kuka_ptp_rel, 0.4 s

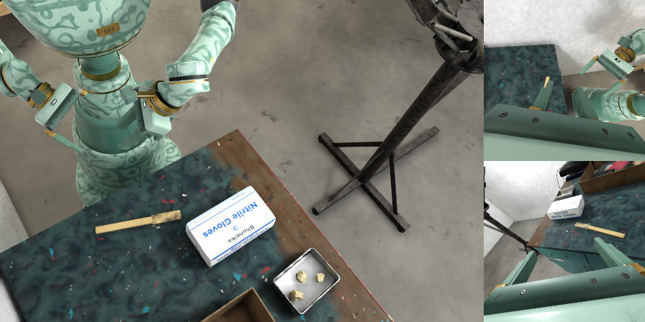R joints -37 7 -3 123 -140 38 -50, 297 -145 968, 75 48 -45, 43 -88 -22, 110. L joints 58 1 -55 68 110 -99 152, 446 -114 1114, -24 -61 -76, -93 36 1, 42. Torso joints 500. Camera 939 -266 1871, -35 37 -86, 58 81 12

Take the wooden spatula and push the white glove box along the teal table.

R: PTP_REL {A1 -0.29, A2 0.28, A3 -0.07, A4 0.60, A5 0.55, A6 -0.64, A7 -0.20}
L: PTP_REL {A1 1.02, A2 0.91, A3 -1.41, A4 1.72, A5 0.20, A6 1.23, A7 0.53}
SET_torso({t1 -36.3})
